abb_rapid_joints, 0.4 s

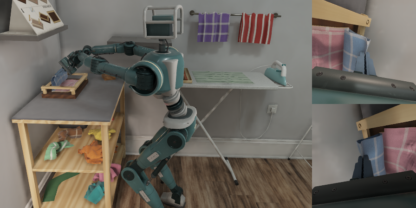R joints 98 16 -109 42 -80 33 101, 788 -146 134, 75 24 -62, -59 -18 -78, 2. L joints 94 -11 -100 32 53 -66 -18, 741 12 134, 75 24 -62, 59 19 79, 2. Torso joints 294. Base. Camera -397 1448 660, 27 -88 -39, -95 -31 3
T_ROB_R: MoveAbsJ [98.1,16.1,-109.4,41.7,-80.2,33.5,100.9], vmax, fine, tool0;
T_ROB_R: g_MoveTo 1.8;
T_ROB_L: MoveAbsJ [94.3,-10.9,-99.6,32.1,52.7,-65.6,-18.0], vmax, fine, tool0;
T_ROB_L: g_MoveTo 1.9;
Set_torso [294.1];
Set_base [0.0,0.0,0.0];

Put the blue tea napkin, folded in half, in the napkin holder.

T_ROB_R: MoveAbsJ [99.4,19.1,-111.7,48.1,-81.9,34.8,105.2], vmax, fine, tool0;
T_ROB_R: g_MoveTo 0.0;
T_ROB_L: MoveAbsJ [94.8,-9.0,-101.3,37.9,55.9,-67.9,-15.3], vmax, fine, tool0;
T_ROB_L: g_MoveTo 0.0;
